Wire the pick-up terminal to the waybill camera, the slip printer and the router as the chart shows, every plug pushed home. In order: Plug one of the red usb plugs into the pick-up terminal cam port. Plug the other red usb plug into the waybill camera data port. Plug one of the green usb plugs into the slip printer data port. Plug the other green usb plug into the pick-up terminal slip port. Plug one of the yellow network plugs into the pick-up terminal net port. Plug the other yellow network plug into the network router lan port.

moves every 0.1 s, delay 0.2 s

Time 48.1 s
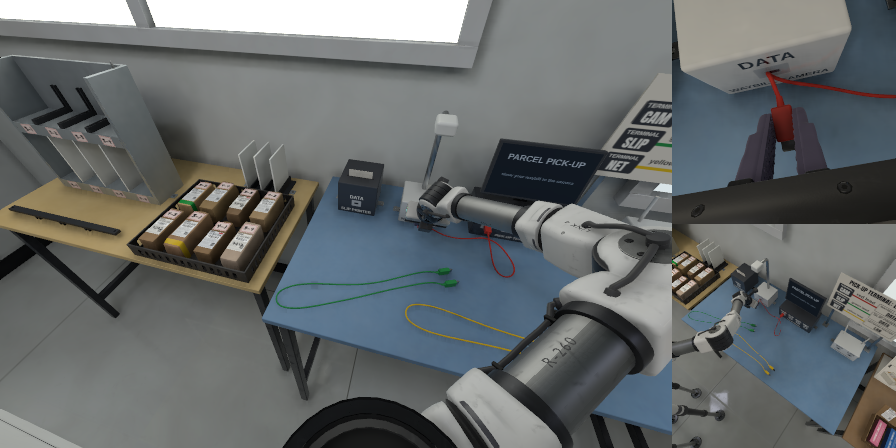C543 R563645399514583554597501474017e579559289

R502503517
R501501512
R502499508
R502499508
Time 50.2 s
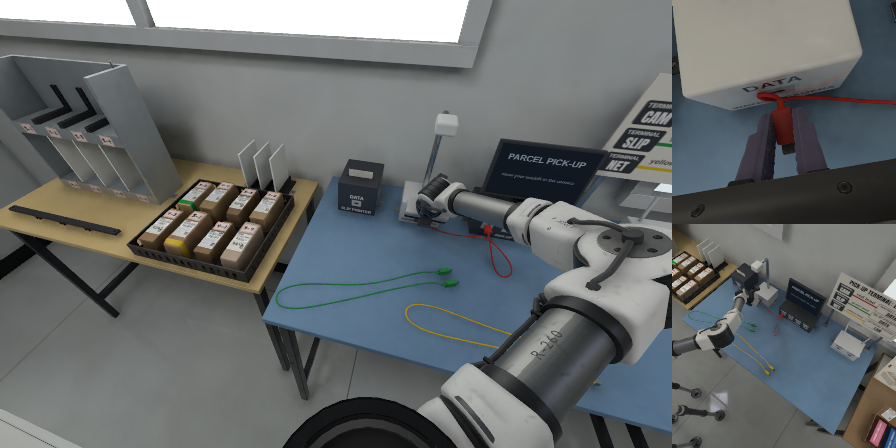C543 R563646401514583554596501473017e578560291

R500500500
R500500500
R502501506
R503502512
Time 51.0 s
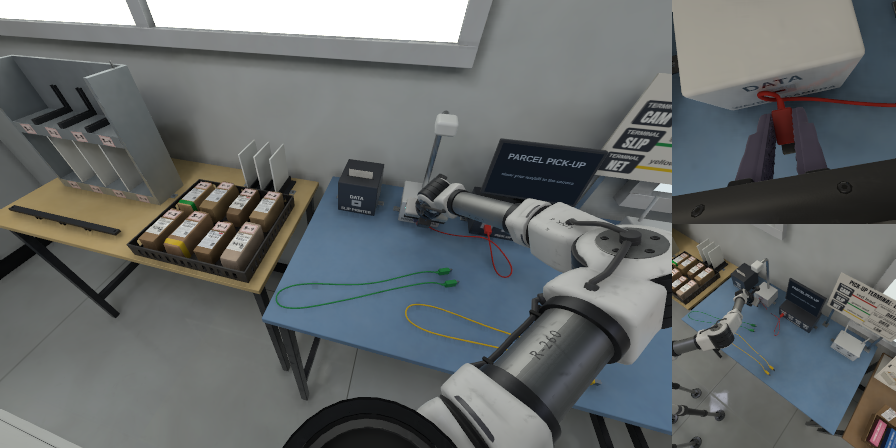C543 R564647405514584553596501474017e577562294

R503499509
R504499510
R505500513
R505500515
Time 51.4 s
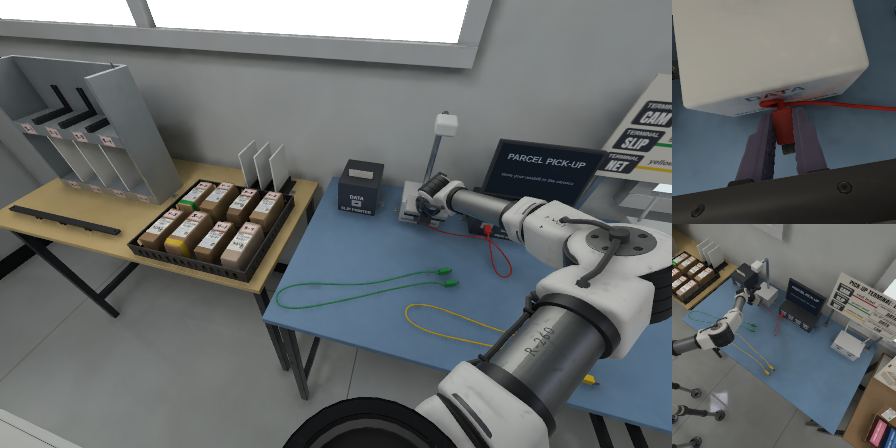C543 R565646407514584552596501474017e576563296

hold
R505500514
R504500510
R503500506e500497499
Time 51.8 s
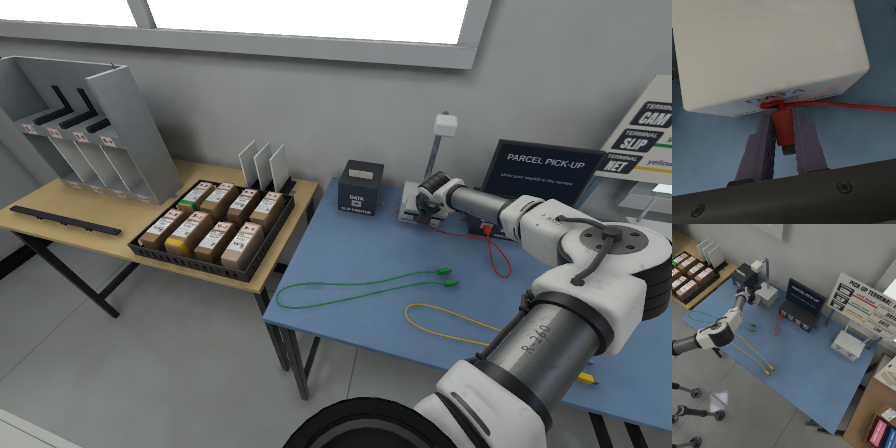C543 R565646407513585550596501474017e576564297

R503500505
hold
hold
R499500494501500500500
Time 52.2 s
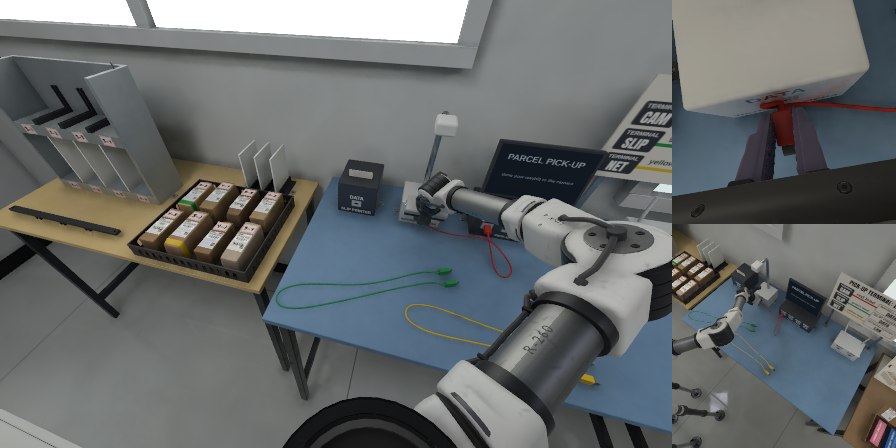C543 R565647406514584552596501474017e576563295

R496501483500500500500
R492507475
R492513473499499500500
R494517479
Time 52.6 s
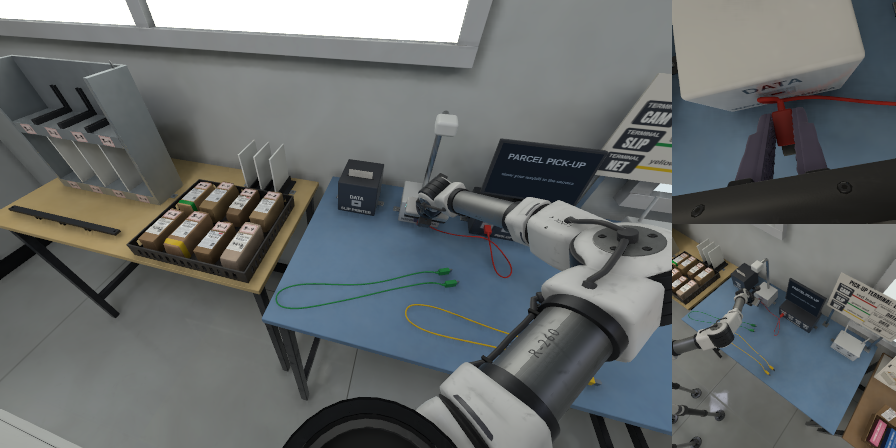C543 R563647402514584552596501474017e578560291

R497518488
R499515495
R499510498
R499505500
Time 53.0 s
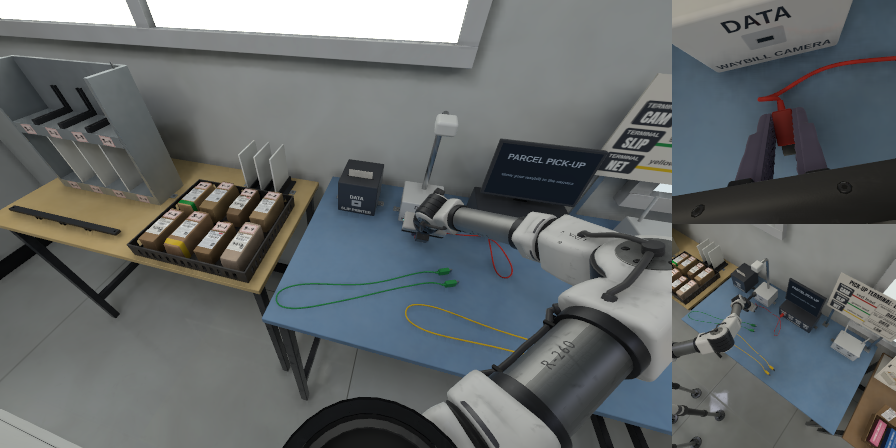C543 R561654394513584552597501474017e580563289

R500503500500500500510
R500501500500500500505
hold
hold
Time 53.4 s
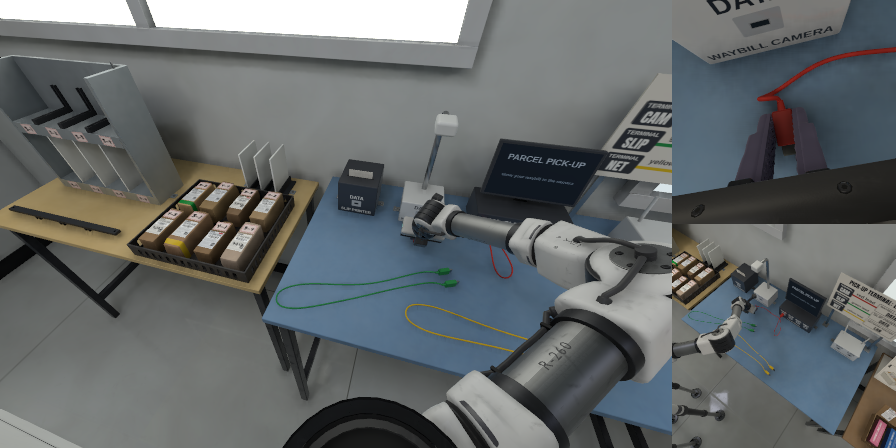C543 R561656394513584552597501474017e580564289

hold
hold
R500499500
R500496500
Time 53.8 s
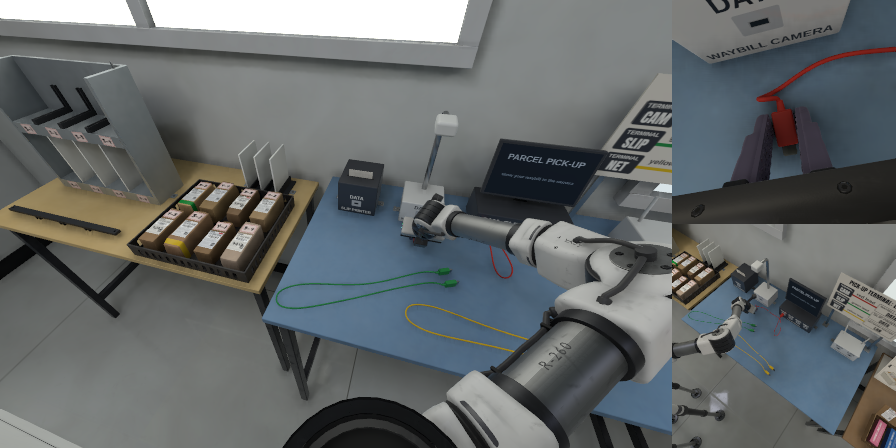C543 R561656394513584552597501474022e580564289

R500494500500500500495
hold
R500500500500500500497
R500506500e498499503
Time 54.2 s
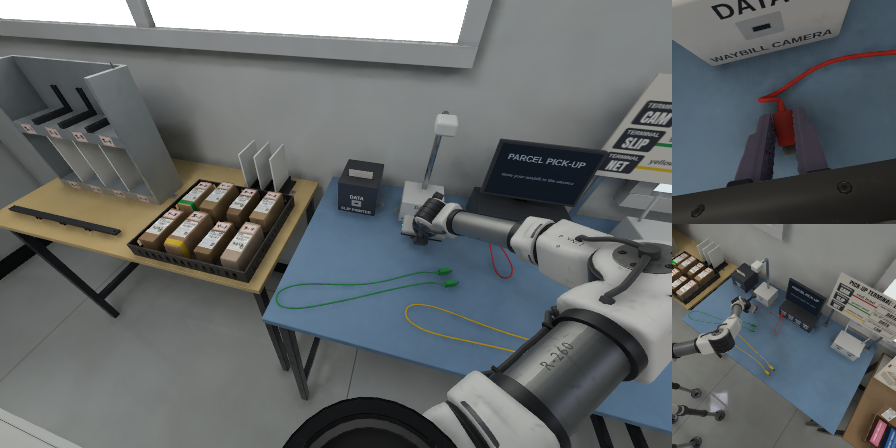C543 R561654394513584552597501474018e580563289

R500510500e498504505
R500508500500500500496
R500507499499500500508
R500507499
